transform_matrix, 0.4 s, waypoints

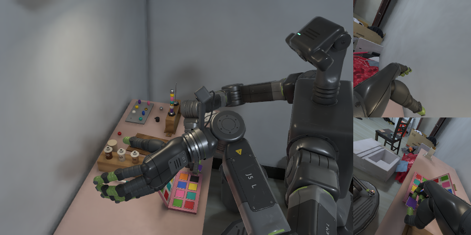R 377 78 30, -16 -2 -99, -14 99 0, 15, tips 18 25 107, 18 65 108, 6 45 65, -10 42 58, -22 41 52. L 445 469 416, 96 8 -25, 8 -100 1, 96, tips 15 12 123, 21 -106 124, 4 -106 125, -13 -107 122, -28 -104 102. Base. Camera 204 805 824, 27 -75 -60, -93 -36 3
right matrix: -0.978 -0.138 -0.160 0.377 -0.136 0.990 -0.025 0.078 0.161 -0.002 -0.987 0.030; gripper: 0.015; thumb: 0.018 0.025 0.107; index: 0.018 0.065 0.108; middle: 0.006 0.045 0.065; ring: -0.010 0.042 0.058; little: -0.022 0.041 0.052
left matrix: 0.253 0.083 0.964 0.445 0.026 -0.997 0.079 0.469 0.967 0.006 -0.254 0.416; gripper: 0.096; thumb: 0.015 0.012 0.123; index: 0.021 -0.106 0.124; middle: 0.004 -0.106 0.125; ring: -0.013 -0.107 0.122; little: -0.028 -0.104 0.102
base: 0.000 0.000 0.000

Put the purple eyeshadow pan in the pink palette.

right matrix: -0.962 -0.225 -0.152 0.377 -0.221 0.974 -0.038 0.108 0.157 -0.003 -0.988 0.013; gripper: 0.000; thumb: 0.018 0.029 0.105; index: 0.019 0.059 0.105; middle: 0.006 0.045 0.063; ring: -0.010 0.043 0.056; little: -0.022 0.042 0.051
left matrix: 0.251 0.081 0.965 0.445 0.026 -0.997 0.077 0.469 0.968 0.005 -0.252 0.417
